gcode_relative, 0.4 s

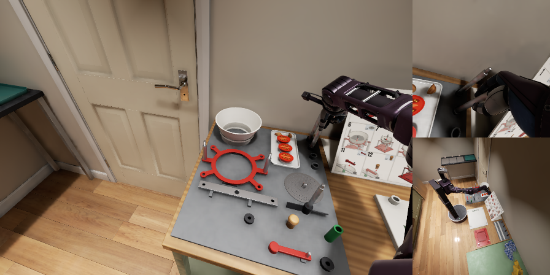R 550 -556 121, 0 -1 -100, 50 -87 1, 9, tips 12 28 105, 20 49 105, 6 48 105, -8 34 56, -18 33 50. Base. Head -14 41. Camera 133 -24 532, 73 -18 -66, -24 -97 0

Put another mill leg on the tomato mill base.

G91 G1 X0.9 Y-0.3 Z34.0 A0.0 B0.0 C0.0 S0.0
M100 (thumb) 0.6 2.3 -0.7
M100 (index) -0.6 -1.7 -0.3
M100 (middle) -1.0 -2.1 -0.6
M100 (ring) 0.0 0.0 -1.2
M100 (little) 1.0 0.0 -2.6
